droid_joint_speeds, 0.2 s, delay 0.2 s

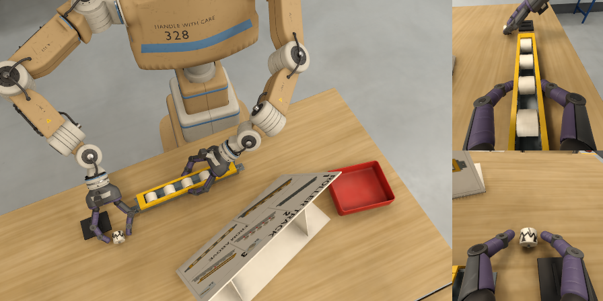R joints 88 58 -108 96 -20 -29 -161, 592 -375 30, 79 4 -62, 6 -100 0, 44, tips 0 -30 146, 0 31 146. L joints 71 -7 -63 41 -53 4 130, 500 -146 42, 10 -81 -57, -99 -13 0, 38, tips 0 27 145, 0 -27 146. Torso joints 455. Base. Camera 943 -119 1024, -46 10 -88, 27 96 -4

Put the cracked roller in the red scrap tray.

[-0.01, -0.01, 0.00, -0.01, 0.00, 0.00, 0.01, 0.75, 0.000, 0.011, 0.000, 0.000, -0.013, 0.000, 0.00, 0.00, 0.00, -0.01, 0.00, 0.01, 0.00, 0.82, 0.000, 0.000, 0.000, 0.000, 0.000, 0.000, 0.000, 0.000, 0.000, 0.00]
